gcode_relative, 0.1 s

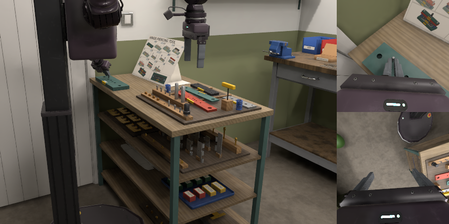R 339 -370 1156, 0 0 -100, 0 100 0, 110. L 181 761 871, 44 54 -72, 77 -64 0, 7. Base. Camera -51 -1410 1361, 27 91 -33, 96 -28 1

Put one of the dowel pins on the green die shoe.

T2 G91 G1 X-0.1 Y-0.7 Z-3.4 A0.0 B0.0 C0.0 S0.0
